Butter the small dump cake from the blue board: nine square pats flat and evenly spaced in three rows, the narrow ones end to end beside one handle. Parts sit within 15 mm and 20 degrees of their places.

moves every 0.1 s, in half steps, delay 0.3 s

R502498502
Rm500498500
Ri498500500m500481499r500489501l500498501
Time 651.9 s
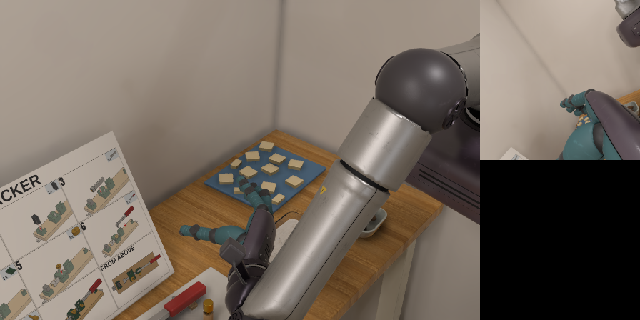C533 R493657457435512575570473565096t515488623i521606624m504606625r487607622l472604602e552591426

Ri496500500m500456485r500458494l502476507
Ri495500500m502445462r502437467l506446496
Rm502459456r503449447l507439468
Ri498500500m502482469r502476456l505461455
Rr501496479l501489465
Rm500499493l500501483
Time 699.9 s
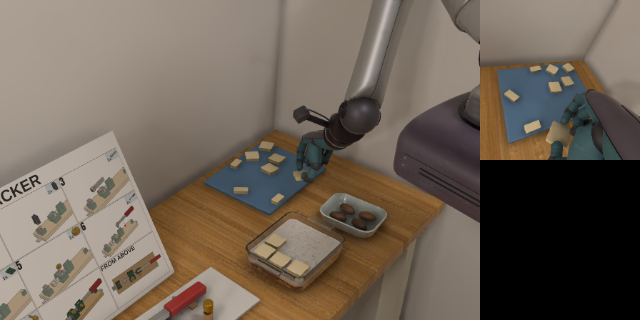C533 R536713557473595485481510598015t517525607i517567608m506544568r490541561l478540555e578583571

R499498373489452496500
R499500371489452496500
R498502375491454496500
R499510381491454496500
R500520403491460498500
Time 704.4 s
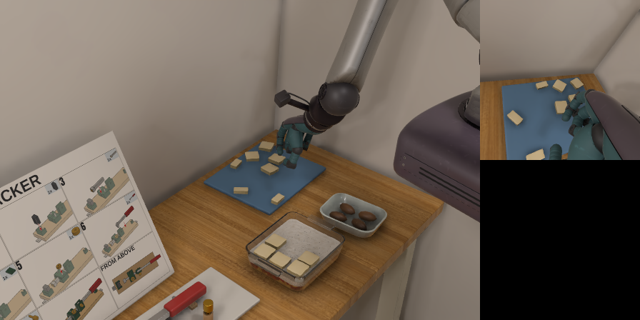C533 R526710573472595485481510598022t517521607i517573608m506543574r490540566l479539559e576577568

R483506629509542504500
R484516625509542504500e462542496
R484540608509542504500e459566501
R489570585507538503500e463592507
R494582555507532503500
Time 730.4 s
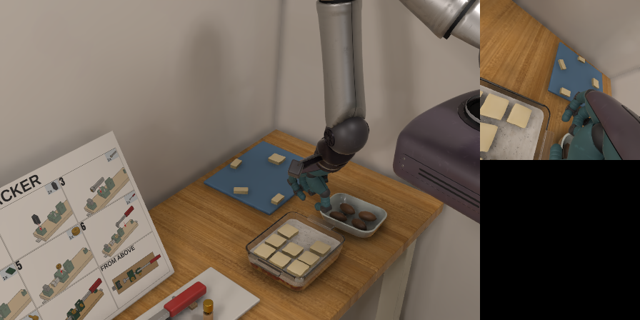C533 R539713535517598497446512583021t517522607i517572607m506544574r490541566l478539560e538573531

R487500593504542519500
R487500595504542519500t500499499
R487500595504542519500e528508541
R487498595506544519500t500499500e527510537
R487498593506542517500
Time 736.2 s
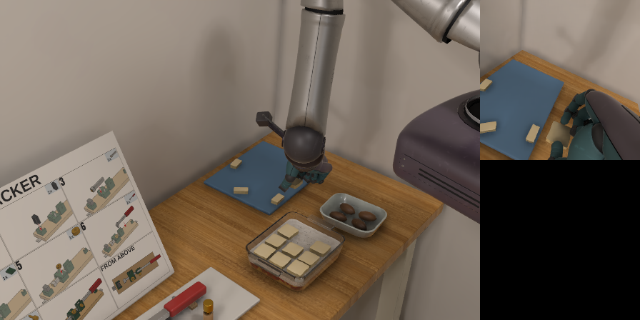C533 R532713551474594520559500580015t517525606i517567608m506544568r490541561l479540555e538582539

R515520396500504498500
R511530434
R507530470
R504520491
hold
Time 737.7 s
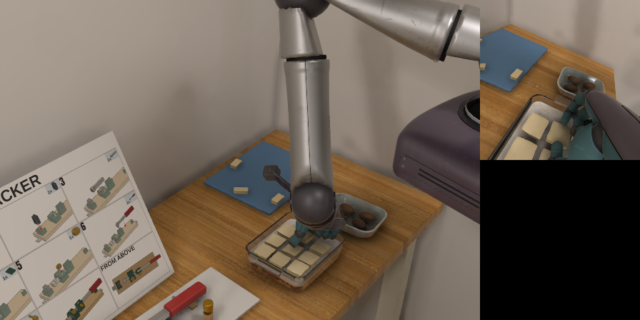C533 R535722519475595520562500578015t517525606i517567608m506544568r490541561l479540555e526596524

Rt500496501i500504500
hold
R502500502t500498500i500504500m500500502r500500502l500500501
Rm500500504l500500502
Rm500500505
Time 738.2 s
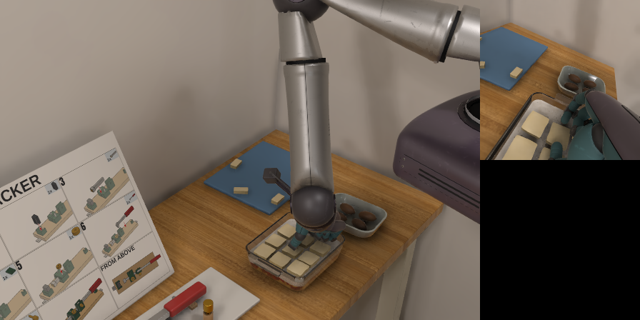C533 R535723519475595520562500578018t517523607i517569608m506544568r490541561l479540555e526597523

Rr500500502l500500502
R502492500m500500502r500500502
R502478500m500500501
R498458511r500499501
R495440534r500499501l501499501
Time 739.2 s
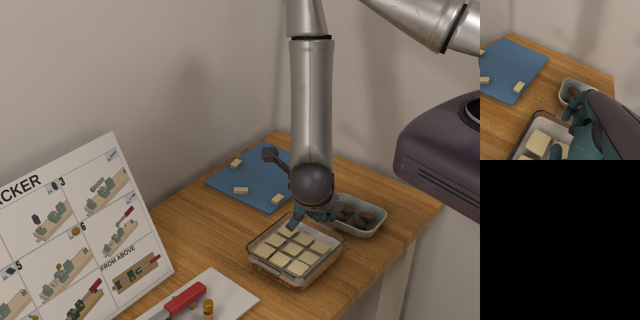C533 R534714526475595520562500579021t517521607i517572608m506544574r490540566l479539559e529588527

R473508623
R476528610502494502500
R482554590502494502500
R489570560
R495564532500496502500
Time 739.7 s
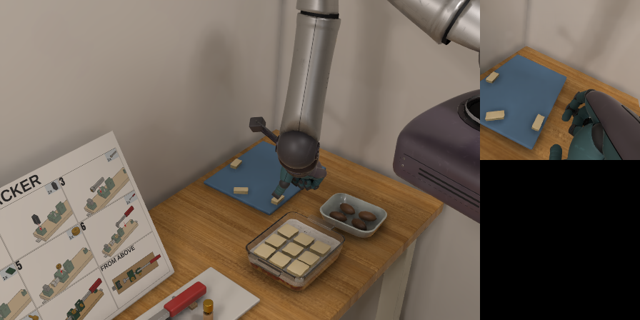C533 R528714549473595518558501581022t517521607i516573608m506544574r490540566l479539559e538583539

R501544512
R502522502
hold
hold
hold
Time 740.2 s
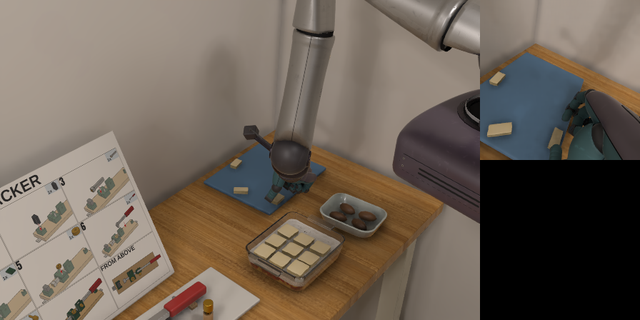C533 R525726562472594518556500583022t517521607i516573608m506544574r490540566l479539559e538593544

R502508500500502500500
R502518500500504500500
R502522498500506500500
R502520500
hold
R502506500
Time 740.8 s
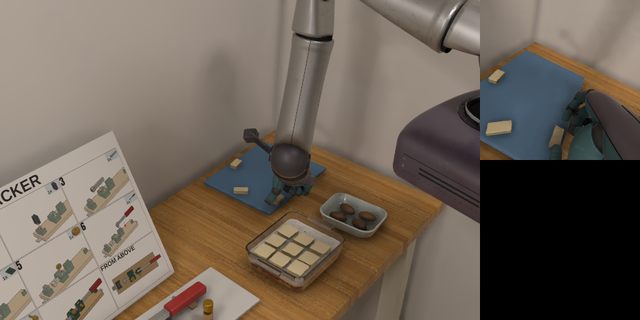C533 R525728562472594519556500583022t517521607i516573608m506544574r490540566l479539559e538595544

hold
Rt501505500i501495500
hold
Ri500495500
Rt500502500i501495500
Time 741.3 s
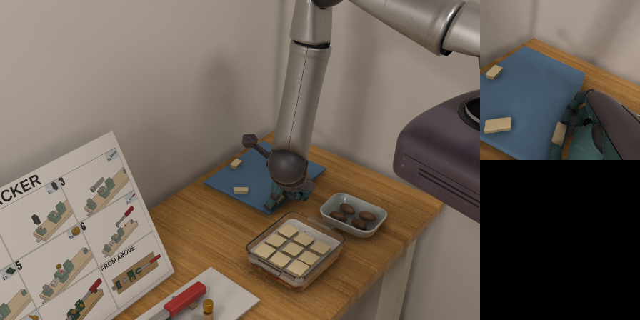C533 R525731562473594519558500581022t517521607i516573608m506544574r490540566l479539559e537598544

Rt499498499i500499499
Rt499499499i500498499m500500498r500500498l500500499
Rm500500497r500500497l500500498
Rt500502500i500497500m500500497l500500497
Rm500500497r500500497
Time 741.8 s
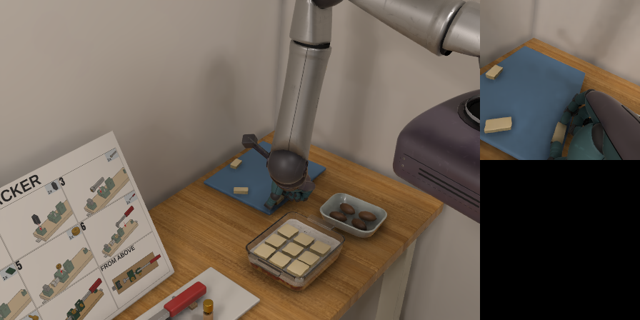C533 R524731562473594519558500581016t517524607i517567608m506544574r490540566l479539559e537598544

Rl500501498
Rm500500498r500501498
hold
hold
R502482502
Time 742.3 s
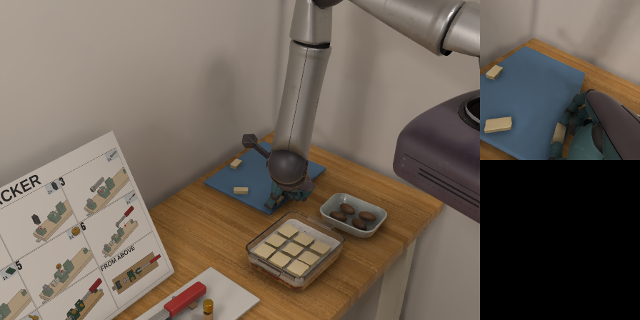C533 R524731562473594519558500582015t517525607i517566608m506544569r490540562l478540556e537598544

R504462499
R505426495502494500500
R507404486504484499500
R509412477506472501500
R512438471508462500500
R513470466509456502500
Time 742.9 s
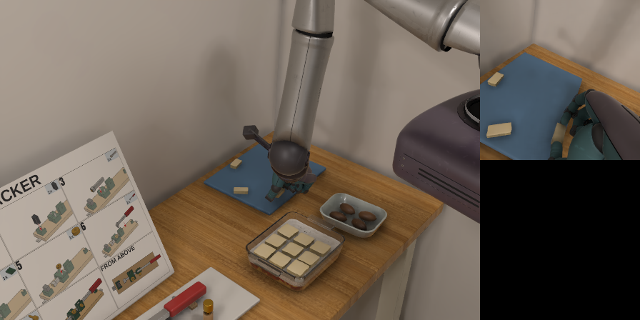C533 R525723561473594519557500582015t517525607i517566608m506544569r490541561l478540555e538593544

R510488465509454502500
R512496464509452502500
R512498464511452502500
R514500464511452502500
R514500464509454502500
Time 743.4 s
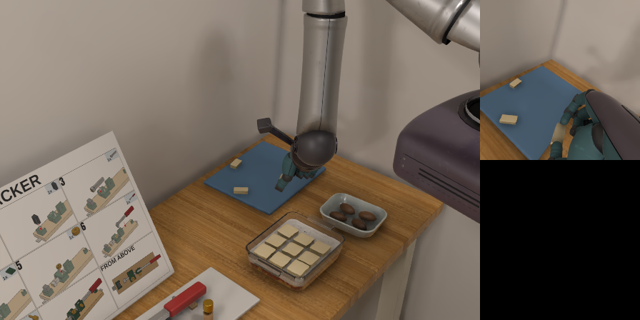C533 R526713555467593516531495595015t517525607i517566608m506544569r490541561l478540555e538582539

R512500464509454502500
R512500464509454502500
R512500464511452502500
R512498464511452502500
R512498464511452502500
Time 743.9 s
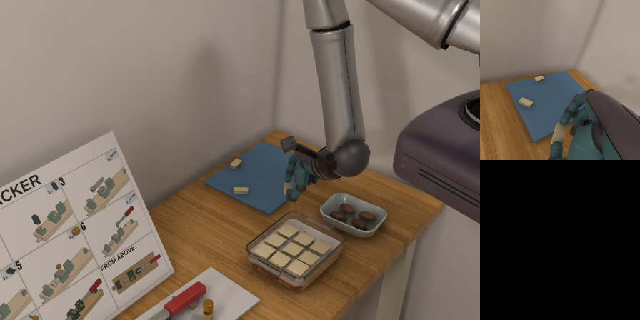C533 R528713547462592510497488599015t517525607i517566608m506544569r490541561l478540555e534587536

R512498464508454500500
R512500464509454502500
R512500464509454502500
R512500464509452502500
R511500467509452502500
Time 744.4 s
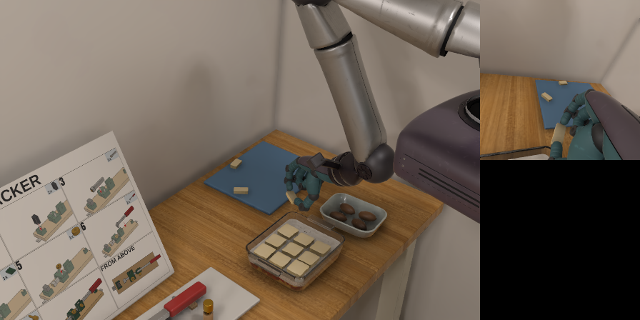C533 R530713539459591503463481591015t517525607i517566608m506544569r490541561l478540555e530594532

R510510471509454502500
R510522479509456502500
R506528488508464500500
R503526495506474501500
R504516499
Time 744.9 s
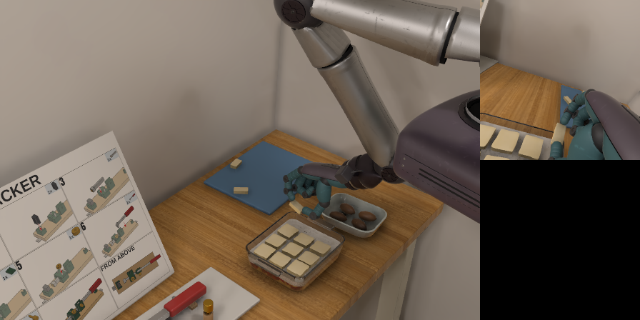C533 R532714532459591494435475571015t517525607i517566608m506544569r490541561l478540555e527601527

R504508499
R504502499500498500500
R502500500
hold
hold
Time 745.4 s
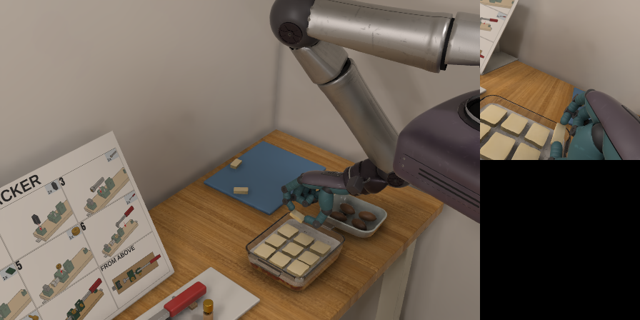C533 R532718531460591492425472560015t517525607i517566608m506544569r490541561l478540555e526609525

R502508502
R502516502
R502522500
R502520500
R502514500
R502508502
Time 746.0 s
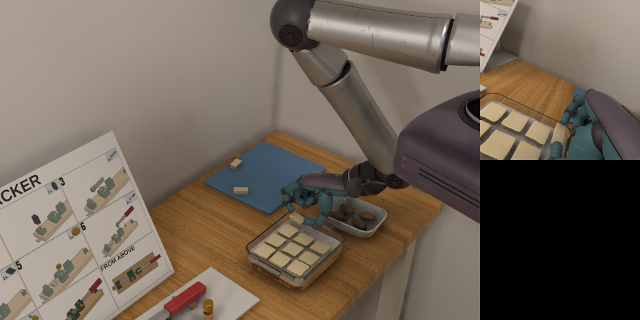C533 R532720531460591491425472560015t517525607i517566608m506544569r490541561l478540555e526610525

R502504500i500499500
R504504499t500499500i500501500
Rt500496500i500503500
Rt499495501i499505500
Rt499498500i499505500m500500502r500500502l500500501
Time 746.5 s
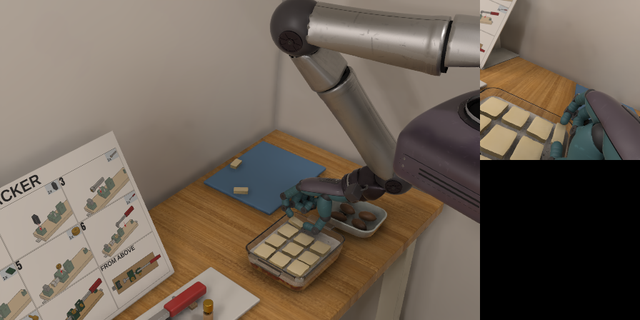C533 R532723531460591491425473560015t517525607i517567608m506544569r490541561l478540555e526613526

Rm500500504l500500502
Rt500501499m500500503
Rr500500502
R502490500r500499501l500499501
R502474500e497476495
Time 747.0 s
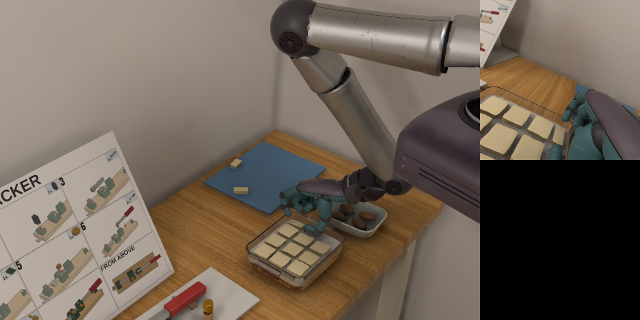C533 R532723531460591491425473560021t516521607i516572608m506544571r490541563l478540557e526614526

R496456511498506500500m500500501r500500501
R488442529496516501500i500500499m500500502r500500501l501500501
R477446552494530501500r500500502
R469464569492538500500l501500501e517420521
R465484578490544500500e519436522
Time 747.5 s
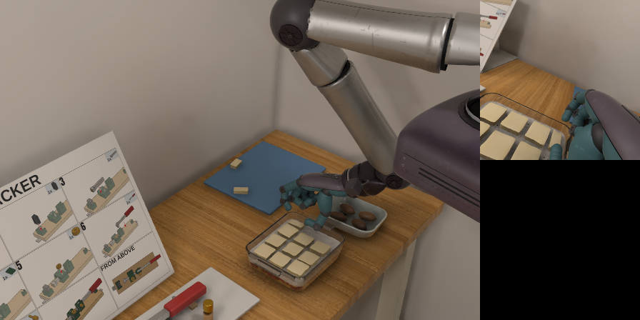C533 R532719532460591492426473561021t517522606i516572608m506544572r490540564l478539558e526610525

R462496583489546498500
R462498583490548500500
R462498583489548498500
R462498583492546500500
R462498583489546498500
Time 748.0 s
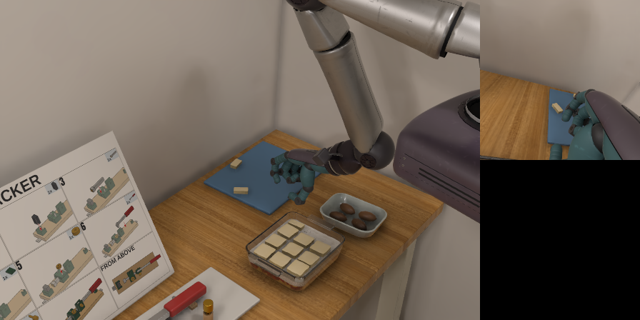C533 R524713547458591497447478582021t517522606i517572607m506544574r490540566l479539559e529595530

R462498583491546498500t500499500
R462498583489548498500
R462498583492548500500
R462496583490548500500e497486486
R462496583491546498500i500501500
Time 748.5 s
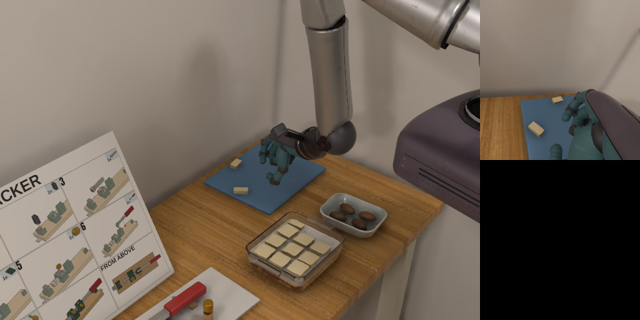C533 R516713565459591505477485596022t517521606i517572607m506544574r490540566l479539559e534586534

R462496583489546498500
R461502579489546498500
R462508576490548500500e474532467
R464526566492546500500e482548492
R471550552492544500500e495564522
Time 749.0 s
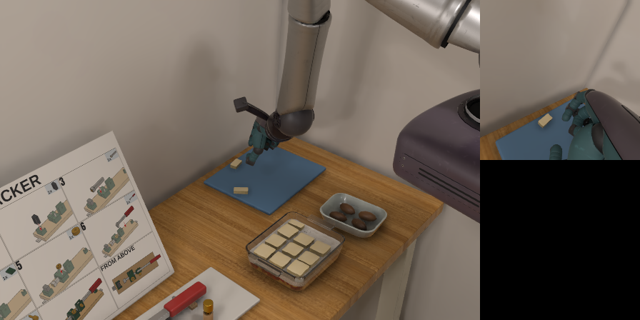C533 R507713583463592512512492599023t517521606i517573607m506544574r490540566l479539559e533583531

R485566534492540500500e503574538
R496568517492532500500
R503548505496520499500
R504526499
R504508499
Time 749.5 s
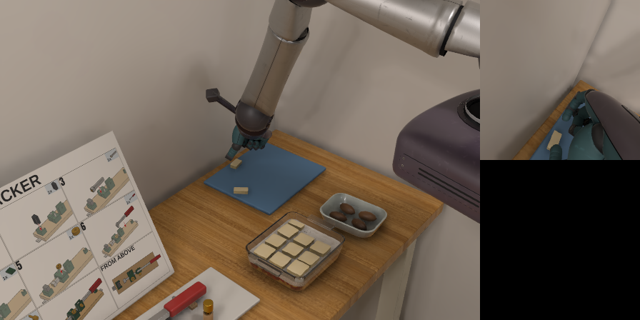C533 R500722596468593516542499591023t517521606i517573607m506544574r490540566l479539559e530593531

hold
hold
hold
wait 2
R504508499500498500500
R504516499500496500500
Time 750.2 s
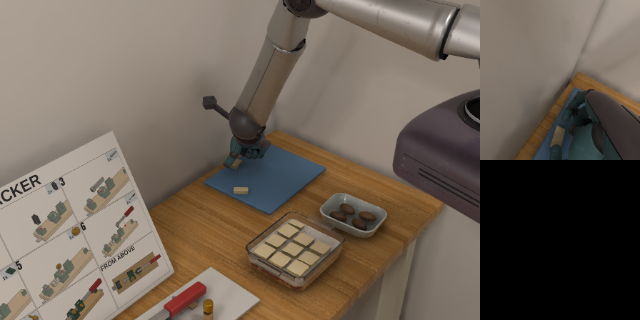C533 R501727596469594517548500588023t517521606i517573607m506544574r490540566l479539559e531600534

R504522499
R502518500500496502500
R502512500498496502500
hold
hold
R504498499500500500500t500505500i500495500
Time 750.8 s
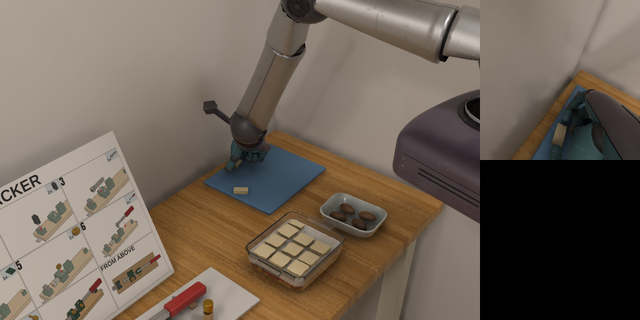C533 R501730596469594516546500589023t517521606i517573607m506544574r490540566l479539559e531602534

hold
R502498500i501495500
Ri501495500
Rt501501500i501495500
Rt500499499i500499499
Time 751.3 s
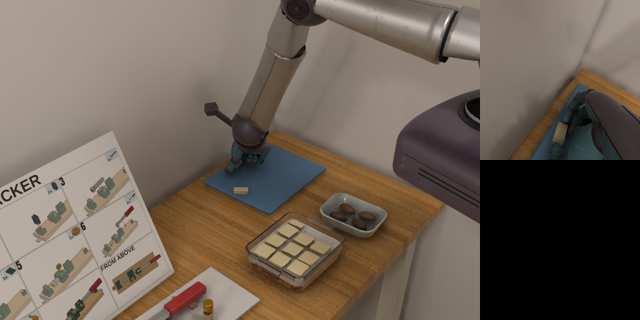C533 R501731596468594516545500589018t517524606i517570608m506544574r490540566l479539559e530603534

Rt500500499m500500498r500500497l500500498
Rt500503499i500498499m500500497
Ri500497500m500500497r500500497l500500497
Rm500500497r500500498
Rr500501498l500501498
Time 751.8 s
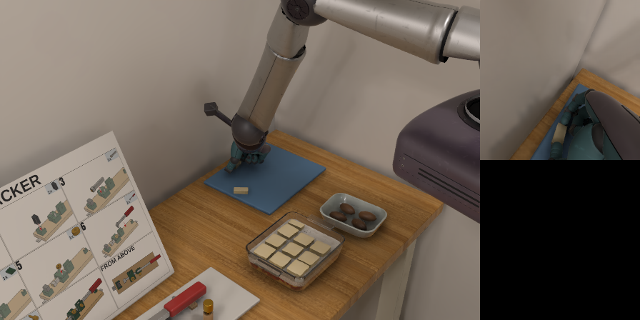C533 R501731596468594516545500589016t517524606i518567607m506544573r490540565l479539559e530603534

Rm500500498
hold
R504490499
R504474499
R506446492500496500500
R514416480500490500500
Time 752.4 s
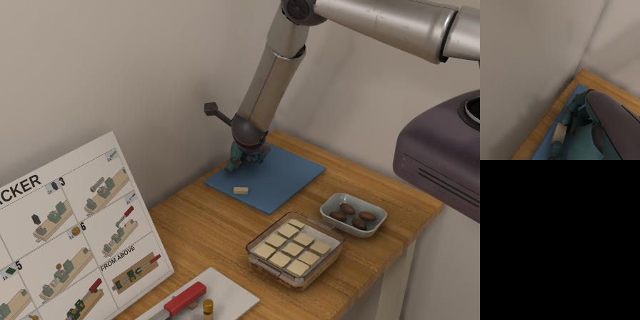C533 R501731596468594516545500589015t517525607i517567608m506544569r490541561l479540555e530603534

R526406461498480498500
R543420437495468497500
R557450419493460495500
R563478408491456496500
R560492404491454498500
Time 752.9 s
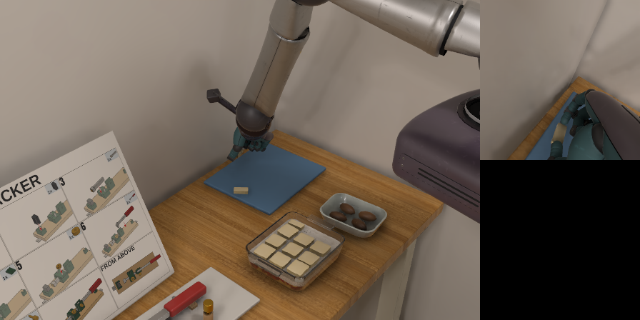C533 R502719593468594514540500592015t517525607i517567608m506544568r490541561l479540555e531591531

R558498405491452498500
R556498403491450498500
R558498403491450498500
R558498403491450498500
R558498403491452498500
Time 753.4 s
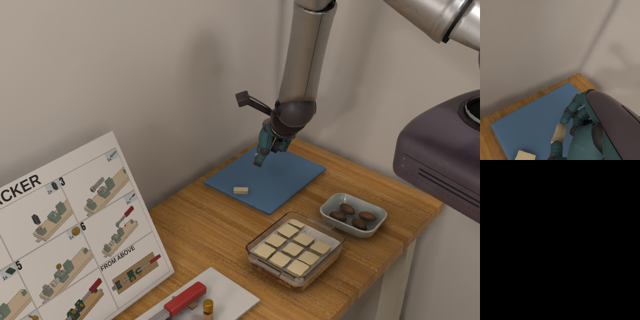C533 R514713574469595499510504599015t517525607i517567608m506544568r490541561l479540555e537577534

R558498403491452498500
R558498405491452498500
R558500405491452498500
R560500406491452498500
R558500405491452498500
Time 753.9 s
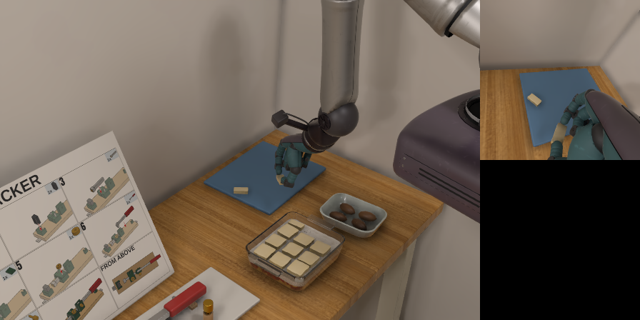C533 R526713553474595483475510596015t517525607i517567608m506544568r490541561l479540555e544575542

R558498405493452497500
R557502407493454497500
R556508411493454497500e484534502
R545518428493460497500
R529530454493468497500
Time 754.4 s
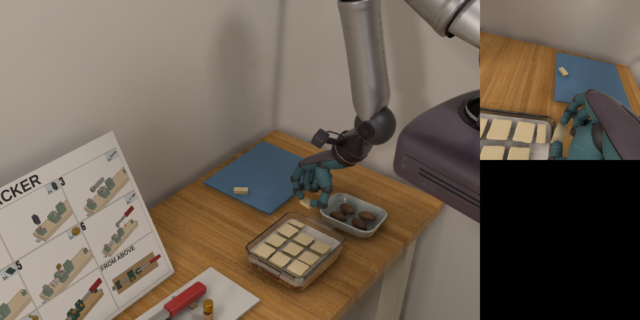C533 R538713532485594471443516581015t517525607i517567608m506544568r490541561l479540555e546578546

R515530478496480499500
hold
R504508499
hold
R502500500t499501499i501496498r499500499
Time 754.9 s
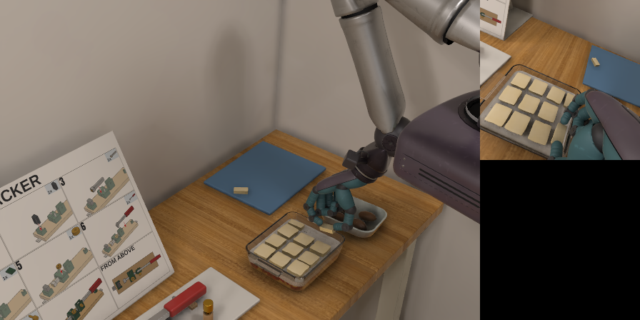C533 R547717519495593464424520562015t517525607i517567608m506544568r490541561l479540555e543586547

hold
R502500500
R502508500
R502518500
R502522500
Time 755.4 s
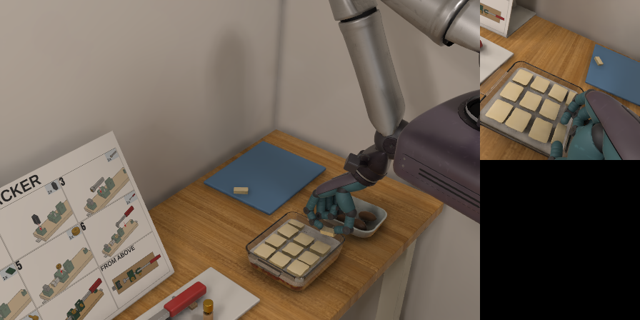C533 R547718518496593464423520561015t517525607i517567608m506544568r490541561l478540555e543587548

R502522500
R502514500
Ri500497499
R502504500t500501500i500499500
Rt500499500i500501500
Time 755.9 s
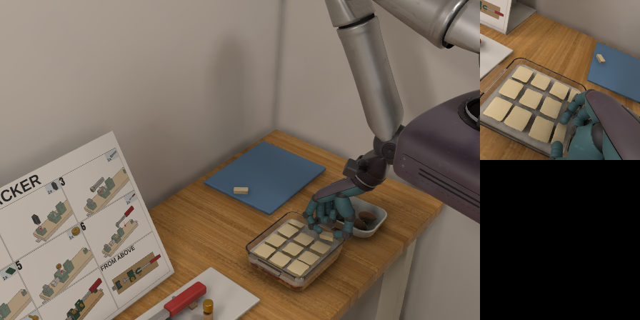C533 R547721518496593463423520561015t517525607i518567608m506544568r490541561l478540555e542591548

R502502500t500496500i500503500
Ri500504500
Ri500504500m500500502r500500502l500500501
Rm500500504l500499502
Ri499501500m500500504l501499503
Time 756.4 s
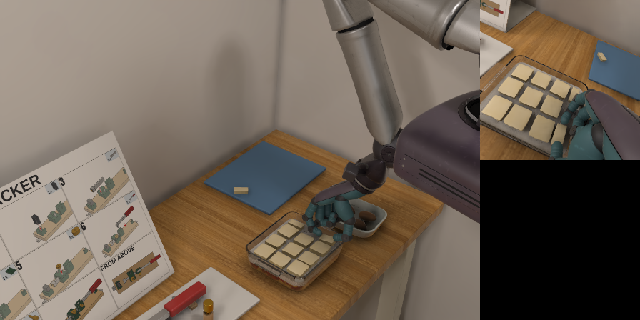C533 R547723518496593463423520561016t517524607i517568608m506544568r490541561l478540555e542593548

Rm500500503r500500502
R504492501r500500502
R502476502m500500501l500500501
R492458512504496499500
R474442531510488500500r500500501l500500501
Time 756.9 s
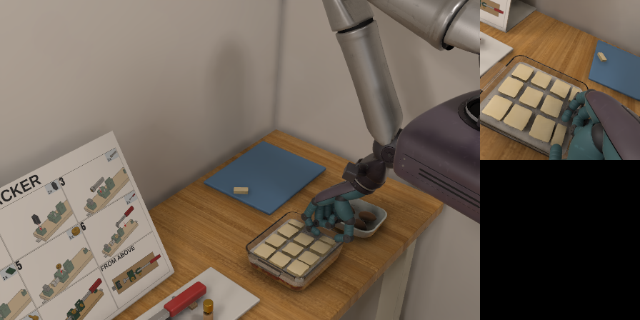C533 R547723518496593464423520561021t517521607i517571608m506543572r490541563l479539558e542593548

R453446554516480500500i500501500m500500501
R435464574523472501500r500499501
R426484587527466500500e493450461
R421494594531464501500r500500501
R419498595531464501500
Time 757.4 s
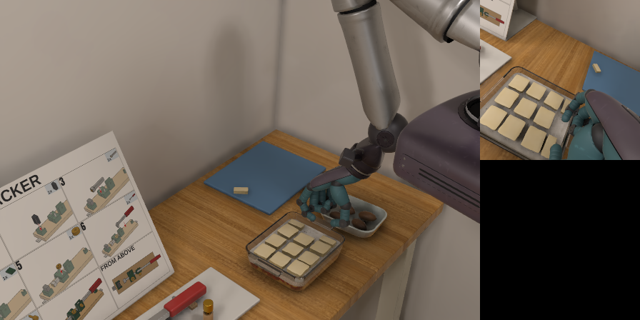C533 R543715523498595468420518558021t517521607i517572608m506543573r490541565l478539559e543581545

R419498595531464501500
R419498595531464501500t500499500i500501500
R419498595531464501500
R421500592531466501500
R422506590531466501500
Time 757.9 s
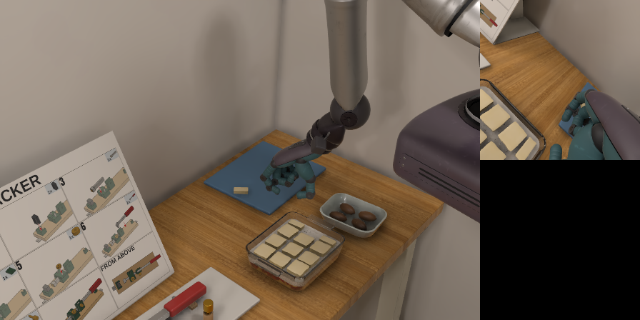C533 R527713543503599488408508538021t517521607i517572608m506543574r490540566l478539559e542573539

R430524580529466502500
R443554564529466502500e467576497
R463570543525470500500e461588491
R481568523519480502500
R494546510511488502500
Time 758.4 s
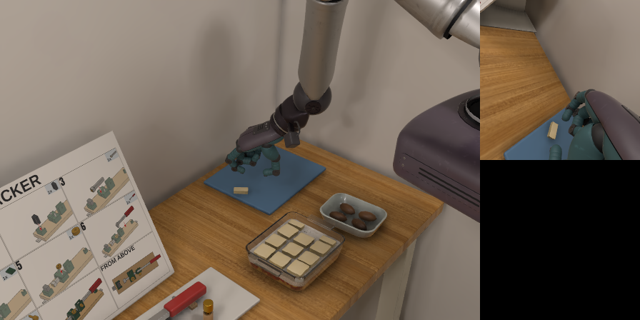C533 R509715563503599511401501514023t517520607i517573608m506543574r490540566l478539559e539577538

R500524502
hold
hold
hold
R504508499500502500500
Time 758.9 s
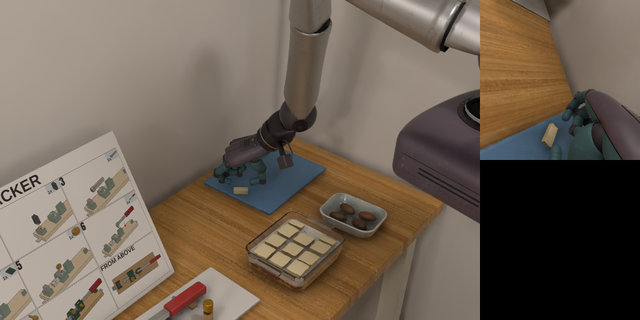C533 R504726569500597524400500499023t517520607i517573608m506543574r490540566l478539559e534591537

R504518501500504500500
R502522502500506500500
R502520502500506502500
hold
hold
